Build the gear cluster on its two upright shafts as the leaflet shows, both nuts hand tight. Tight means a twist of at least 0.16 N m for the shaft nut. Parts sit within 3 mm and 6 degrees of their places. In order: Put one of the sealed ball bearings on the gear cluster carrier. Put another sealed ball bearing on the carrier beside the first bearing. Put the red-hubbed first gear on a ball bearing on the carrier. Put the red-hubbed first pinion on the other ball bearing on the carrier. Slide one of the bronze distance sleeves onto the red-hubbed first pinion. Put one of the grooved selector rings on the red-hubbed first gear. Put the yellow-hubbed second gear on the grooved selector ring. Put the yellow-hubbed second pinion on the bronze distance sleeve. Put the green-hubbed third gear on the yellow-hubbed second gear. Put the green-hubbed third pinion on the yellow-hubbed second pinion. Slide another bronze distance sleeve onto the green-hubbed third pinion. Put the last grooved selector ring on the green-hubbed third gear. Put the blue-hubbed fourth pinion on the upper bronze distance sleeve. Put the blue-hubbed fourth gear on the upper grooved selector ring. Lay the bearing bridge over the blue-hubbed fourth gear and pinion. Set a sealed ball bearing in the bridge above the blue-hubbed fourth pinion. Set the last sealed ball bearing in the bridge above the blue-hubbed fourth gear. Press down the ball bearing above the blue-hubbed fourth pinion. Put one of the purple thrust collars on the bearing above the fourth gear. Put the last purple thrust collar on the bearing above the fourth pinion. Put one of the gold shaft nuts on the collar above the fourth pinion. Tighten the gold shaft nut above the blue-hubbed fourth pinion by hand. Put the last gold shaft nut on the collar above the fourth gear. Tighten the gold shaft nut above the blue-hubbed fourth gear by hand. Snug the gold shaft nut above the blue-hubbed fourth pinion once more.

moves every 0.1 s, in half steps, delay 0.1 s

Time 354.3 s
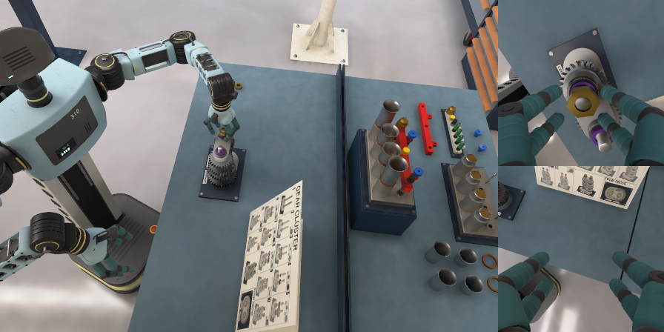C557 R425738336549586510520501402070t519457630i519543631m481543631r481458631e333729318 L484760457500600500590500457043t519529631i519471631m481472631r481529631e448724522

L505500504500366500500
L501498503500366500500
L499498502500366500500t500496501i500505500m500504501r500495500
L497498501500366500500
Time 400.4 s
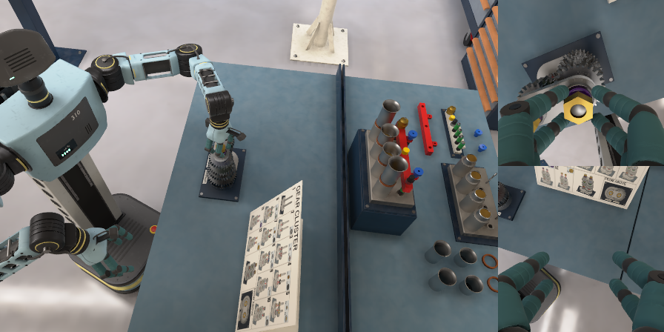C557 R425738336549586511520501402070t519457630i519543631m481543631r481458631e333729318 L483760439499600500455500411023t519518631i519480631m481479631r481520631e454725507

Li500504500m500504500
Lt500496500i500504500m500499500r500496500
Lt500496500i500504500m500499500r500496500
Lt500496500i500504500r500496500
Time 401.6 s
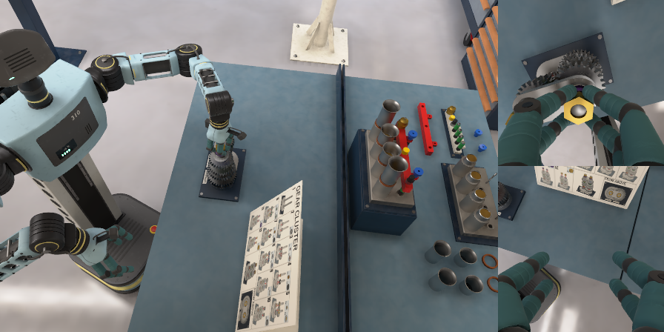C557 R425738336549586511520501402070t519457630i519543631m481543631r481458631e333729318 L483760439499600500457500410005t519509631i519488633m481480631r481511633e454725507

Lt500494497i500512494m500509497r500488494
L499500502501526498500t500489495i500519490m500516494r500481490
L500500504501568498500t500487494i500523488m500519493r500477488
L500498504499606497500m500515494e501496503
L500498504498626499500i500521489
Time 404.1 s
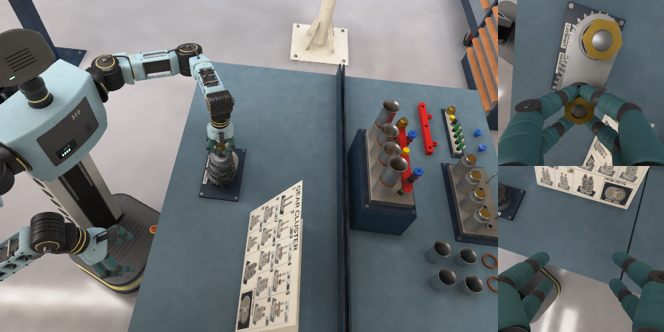C557 R425738336549586510520501402070t519457630i519543631m481543631r481458631e334729318 L483761440499600500600501504000t520505630i519490631m481486629r481510632e454725508

L496498498500634500500
L496498498500634500500t498491496i501520490m501512495r501478488
L496498500498610499500t499496498i501511496m501506498r501488495
L496498500498566499500t501500500i500501500m500501500r500501500
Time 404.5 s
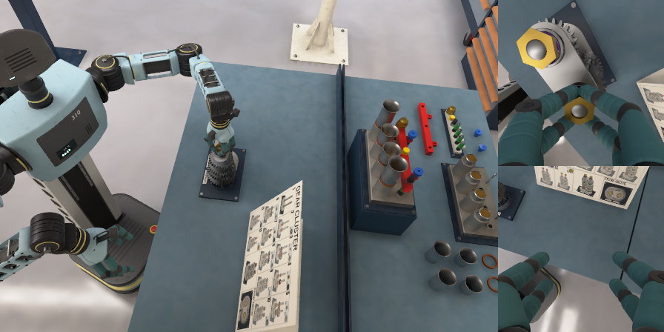C557 R425738336549586510520501402070t519457630i519543631m481543631r481458631e333729318 L483761439499600501571501430000t520505630i519490631m481486629r481510632e454725508

Lt500502500i500498500m500498500r500502500
Lt500504500i500496499m500496500r500504500
Lt499513500i500490499m500488500r500511499
Lt499519501i500486499m500483501r500514499
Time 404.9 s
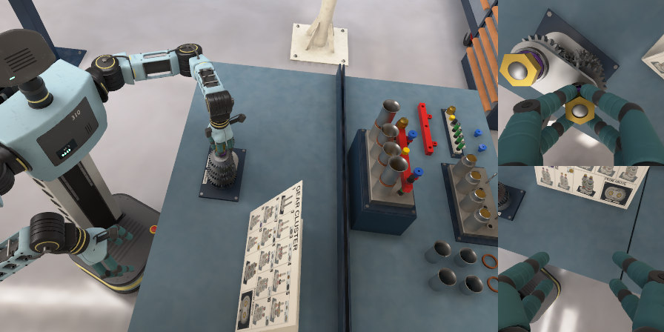C557 R425738336549586510520501402070t519457630i519543631m481543631r481458631e333729318 L483761439500600500548500412004t520508630i519487632m481484630r481513632e454725508

Lt498517501i500487499m500487501
Lt499507501i500495500m500497501r500504500
Lt499500500m500505500
Li500502500r500498500
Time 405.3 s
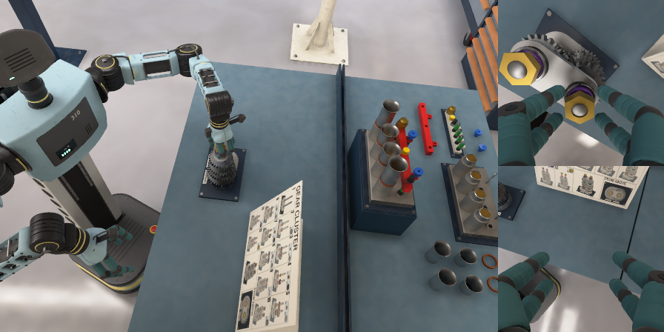C557 R425738336549586511520501402070t519457630i519543631m481543631r481458631e333729318 L483761439499600500548500412036t519526631i519474631m481470631r481525631e454725508

Lt500498500
hold
L499498502500474500500
L499498502500428500500m500501500e503494499
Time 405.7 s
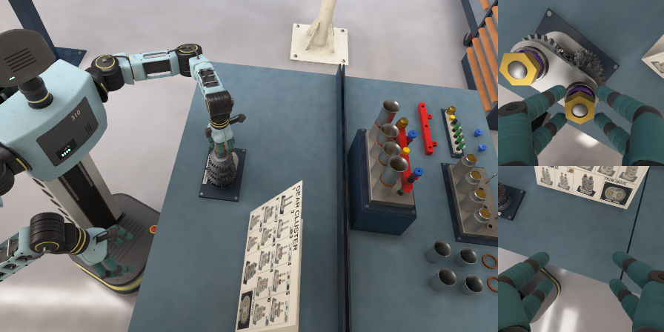C557 R425738336549586511520501402070t519457630i519543631m481543631r481458631e333729318 L483761439499600500548500412032t519524631i519476631m481475631r481524632e454725508

L499498502500386500500
L497498501500366500500
L497498501500360500500
L497500501500358500500e503498497
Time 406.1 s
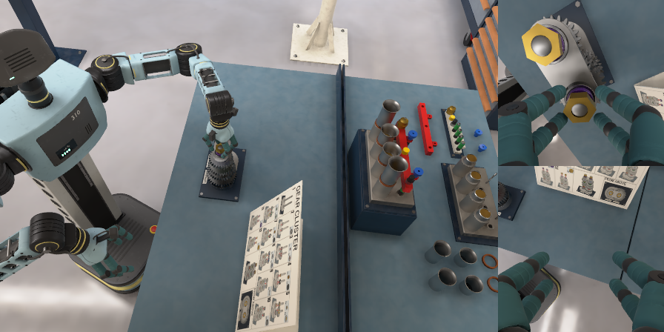C557 R425738336549586511520501402070t519457630i519543631m481543631r481458631e333729318 L483761439500600500588500452031t519523631i519476631m481476631r481524632e454725508

L497500501500356500500
L497500501500356500500
L497498501500358500500
L499498502500358500500e503498497
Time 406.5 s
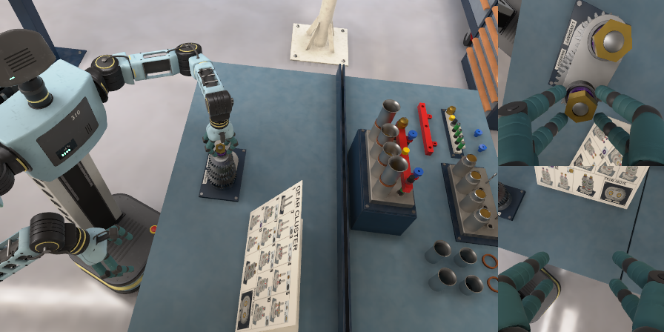C557 R425738336549586511520501402070t519457630i519543631m481543631r481458631e333729318 L483761439500600500593500537031t519523631i519476631m481476631r481524632e454725508

L499498502500358500500
L499500502499358502500
L497500501499358502500
L497500501500356500500e503498499
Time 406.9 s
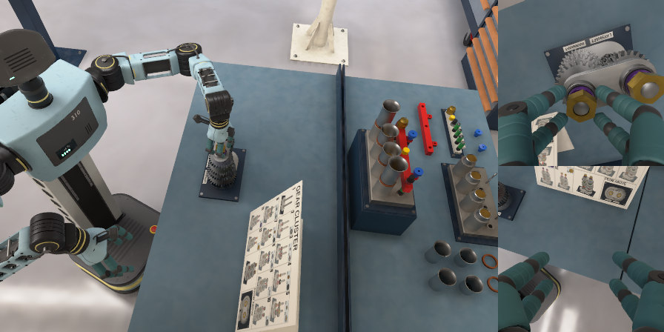C557 R425738336549586511520501402070t519457630i519543631m481543631r481458631e333729318 L483761439500600500531500595031t519523631i519476631m481476631r481524632e454725508

L497498501500356500500
L498498504500358500500
L497498503498358499500
L499500502500358500500
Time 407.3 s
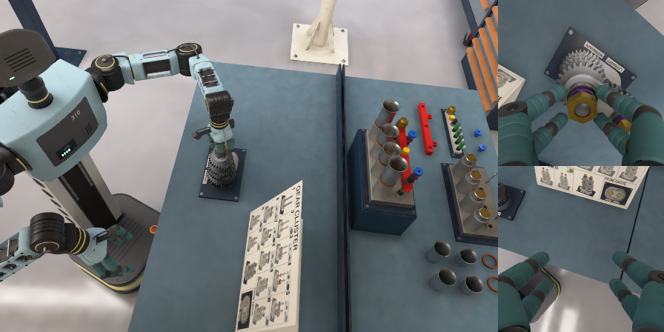C557 R425738336549586511520501402070t519457630i519543631m481543631r481458631e333729318 L483761439500600500446500584031t519523631i519476631m481476631r481524632e454725508

L497500501500356500500e503496497
L497500501500358500500
L497498501501358498500
L497498501500358500500
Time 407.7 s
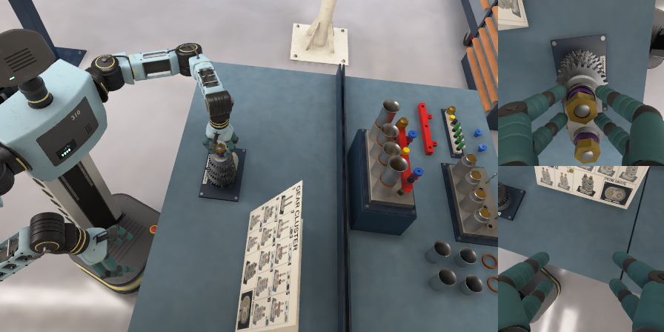C557 R425738336549586510520501402070t519457630i519543631m481543631r481458631e333729318 L483761439500600500401500512031t519523631i519476631m481476631r481524632e454725508

L499498502500356500500
L499500502500356500500e503498499
L499500502501384498500t500495500i500505500m500504500r500494499
L497500501501434498500
